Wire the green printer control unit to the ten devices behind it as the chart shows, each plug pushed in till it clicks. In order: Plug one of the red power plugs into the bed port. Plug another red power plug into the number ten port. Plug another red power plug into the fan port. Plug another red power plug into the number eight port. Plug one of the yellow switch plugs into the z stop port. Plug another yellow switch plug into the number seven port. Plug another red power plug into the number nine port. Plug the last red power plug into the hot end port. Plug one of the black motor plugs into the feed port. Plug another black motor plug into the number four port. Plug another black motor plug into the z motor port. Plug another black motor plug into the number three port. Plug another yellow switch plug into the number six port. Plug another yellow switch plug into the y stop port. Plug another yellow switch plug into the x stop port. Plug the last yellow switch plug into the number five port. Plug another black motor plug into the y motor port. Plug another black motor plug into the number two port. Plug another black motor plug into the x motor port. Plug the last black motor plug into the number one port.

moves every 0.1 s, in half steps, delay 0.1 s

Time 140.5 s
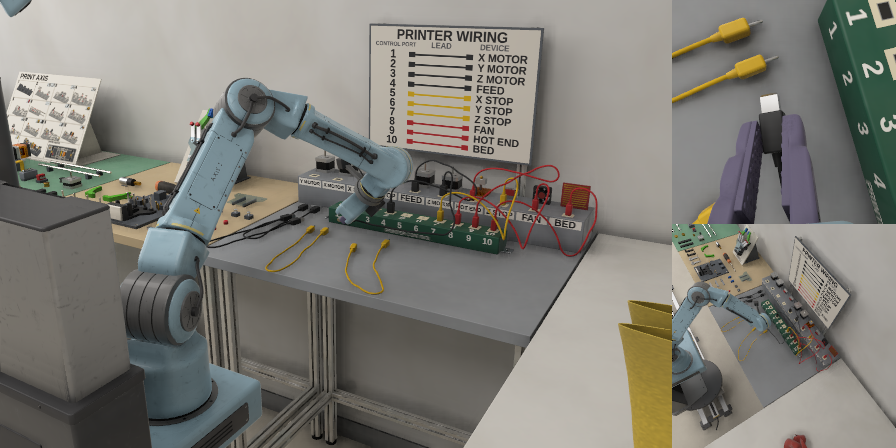C521 R508628617464574557548463579014e453556568

R518478521521454418500
R518488523514452418500e456482494
R520496523511454417500
R517500525505452415500
R518500523497452415500
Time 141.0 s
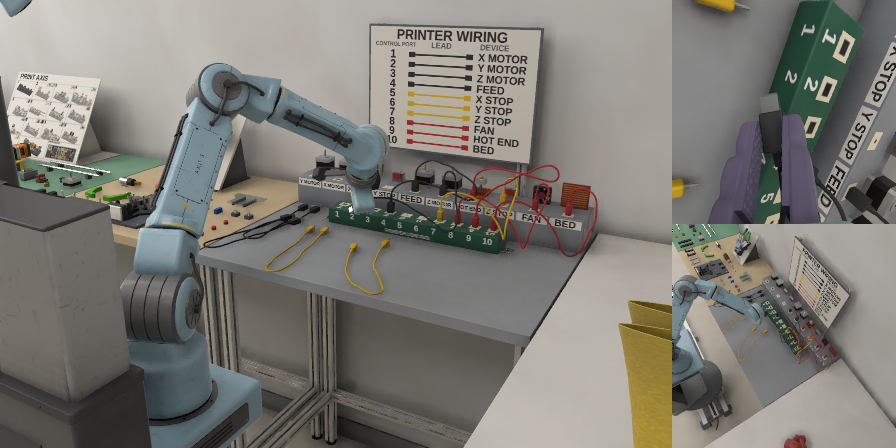C521 R513624623498579561471441576014e443551565

R521500526490454417500e461500508
R522502528486456422500e468508515
R523504533484462434500
R523502533485472449500
R522504530489484469500
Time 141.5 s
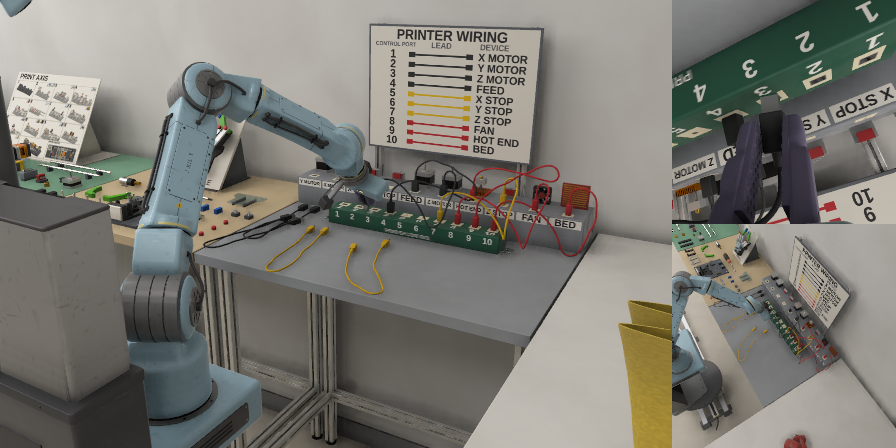C521 R519624630530576558418490556014e436553569

R517504527496494488500
R511504518
R505500510
R503500505501500498500
hold
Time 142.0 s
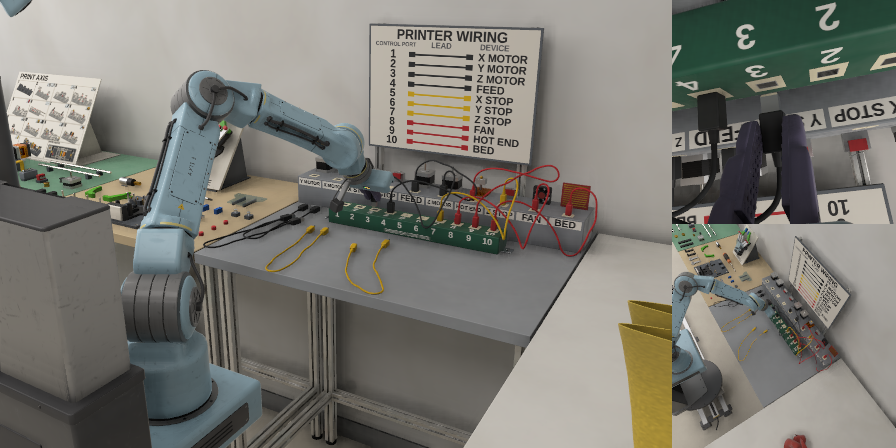C521 R522624636534575557415500552014e437557572

hold
hold
R501504498502500501500
R501508496
R501508496503500499500
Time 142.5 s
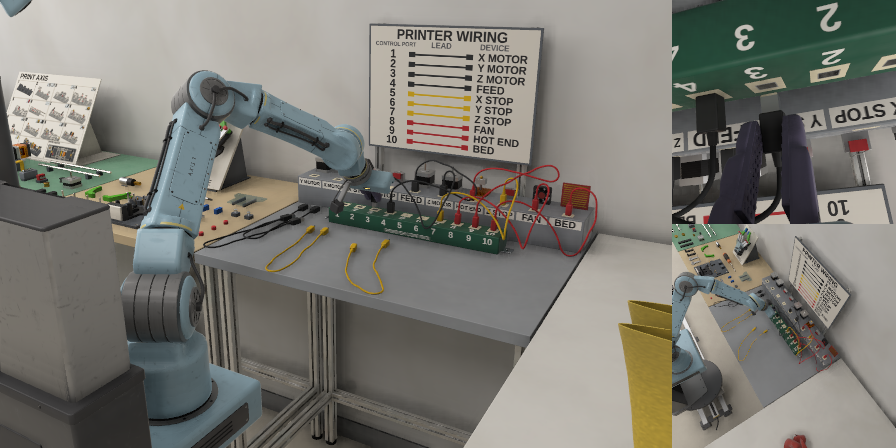C521 R522625635535574557415500552014e438556572

R498508499
R498510499
R500512500
R500514500
R501518498499500502500
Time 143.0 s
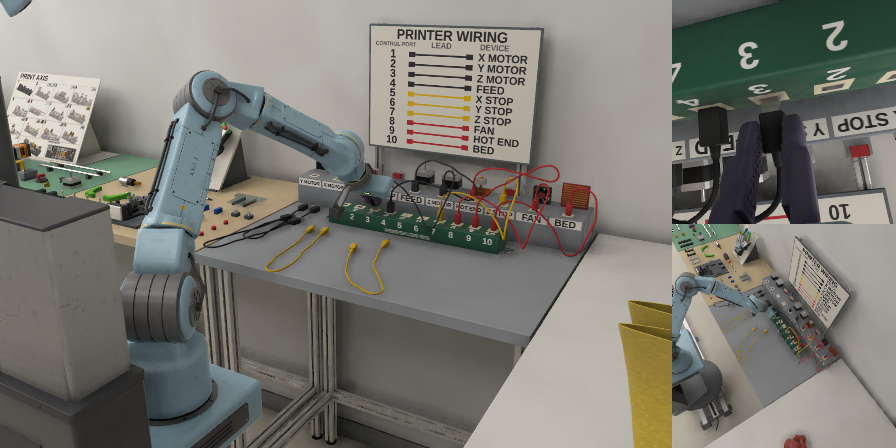C521 R522627635535573558415500552014e438557572

R500520500
R500522500
R500524500
R500524500
hold
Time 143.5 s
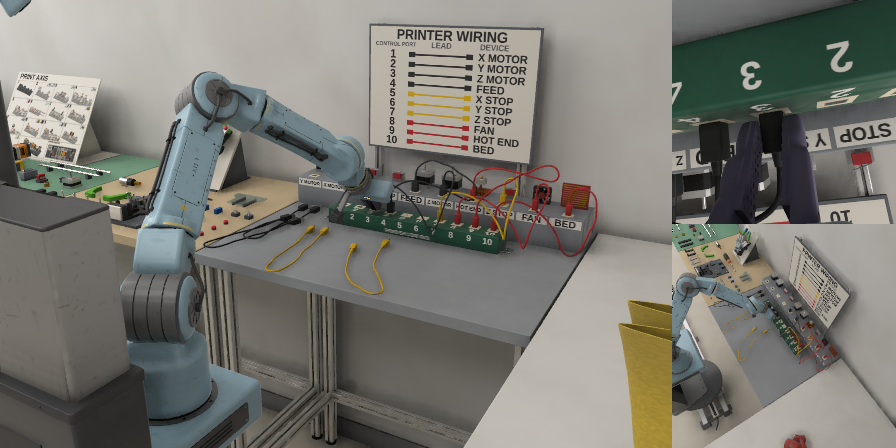C521 R522629635536573559415500552014e439557572

hold
R500512500
R500506500
R500502500
R500498500
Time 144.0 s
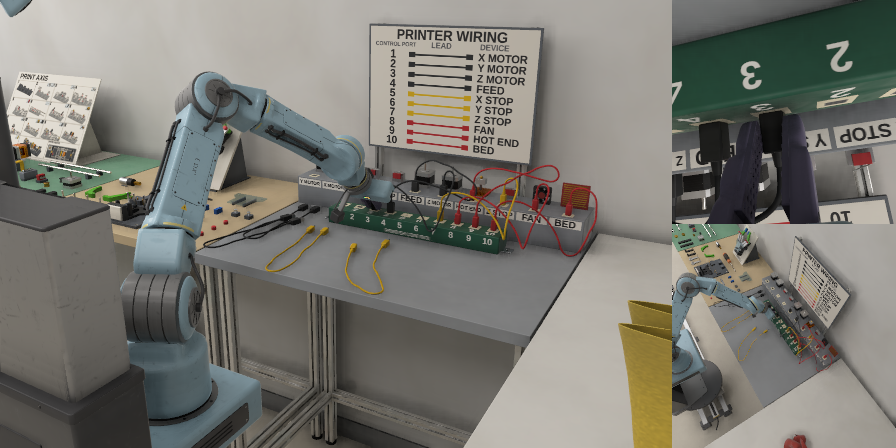C521 R522629635535573558415499552014e439557572

hold
hold
R501506498
R501512498500500500511
R500506500
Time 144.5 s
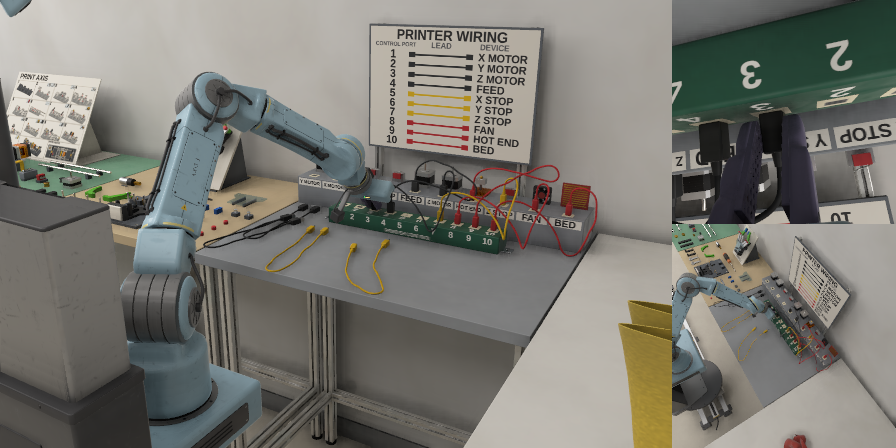C521 R522630635535573559415499552015e439557572

R500500500e494504504
R500492500
R496494499
R494488494
R490476486
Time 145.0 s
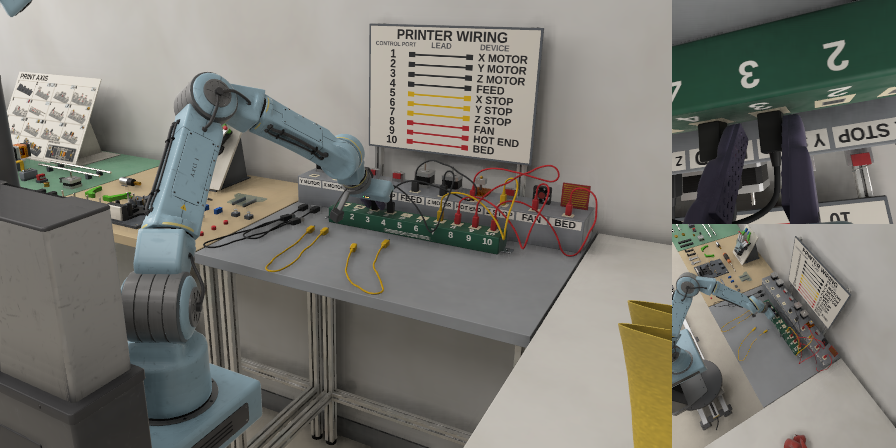C521 R521628635535574558415499552025e438557572

R487460481
R487446481
R490444484501502503500
R492450485503506505500
R496462480508518513500
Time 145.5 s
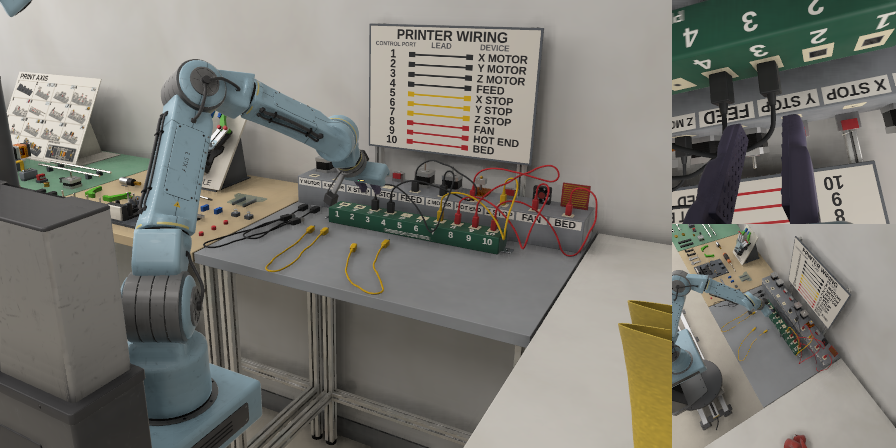C521 R518616630535574558416497554025e434549564

R494472473515532524506e481488487
R496486461525548538500e479488487
R494496449532562549500
R499498441535570554500
R501498439536572556500
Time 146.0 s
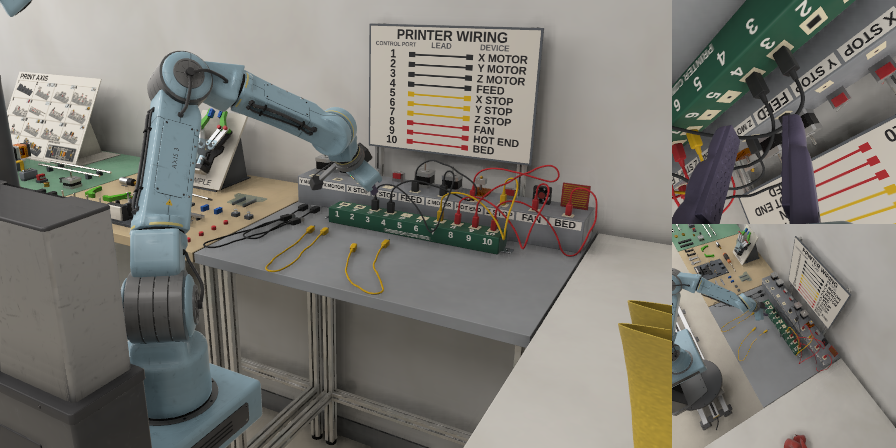C521 R517612618536572559458456579031e429545559

R504500436539572559500
R506500437539572559500
R511500441539574559500e497494489
R514504452537572559500e502502501
R521514463539570561500e513508513
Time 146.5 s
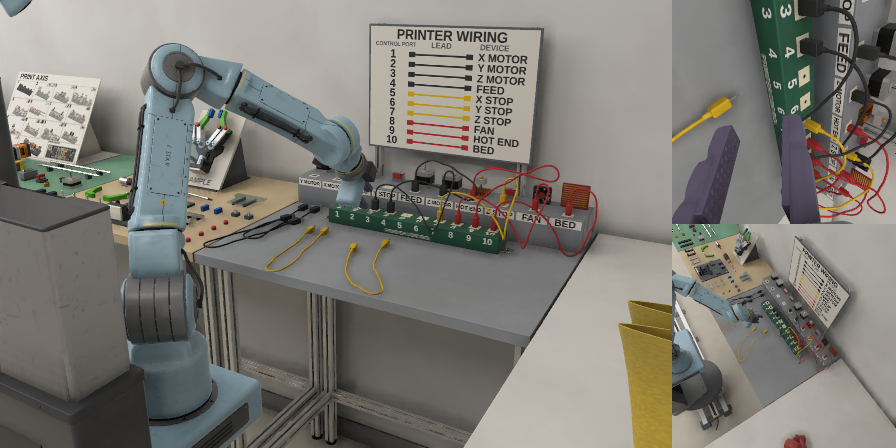C521 R519612602537570561544429555031e428543555

R528522471541570562500e522514522
R532532479541572562500
R532534481539570559500
R529536482541570562500
R524536485537566559500
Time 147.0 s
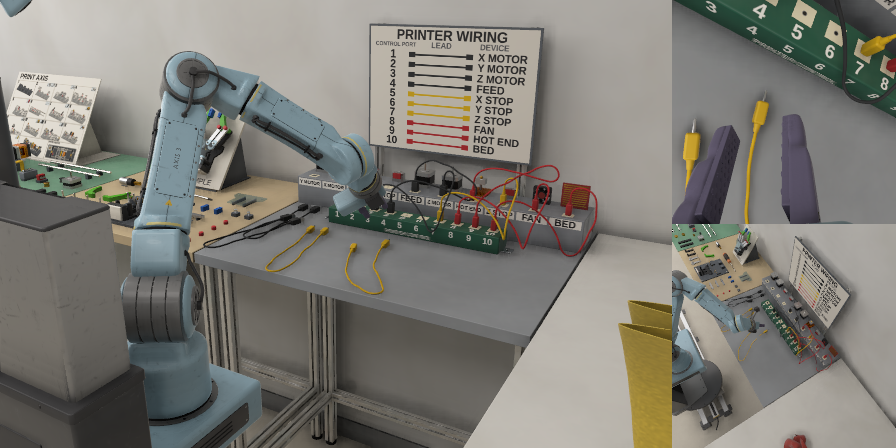C521 R527620596537568563592463485031e436548562

R519534487534556551500
R513532492525542538500
R508522494517528525500
R503516497508514513500
R501506498503506505500
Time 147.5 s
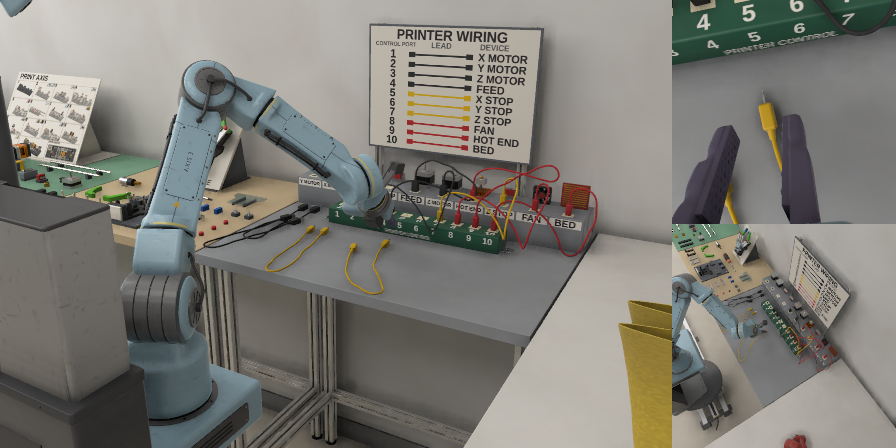C521 R530627594538567564586500449031e441552566

R500502500
hold
hold
R499506508500496500491
R499516516500490500500
R500530525500486500500
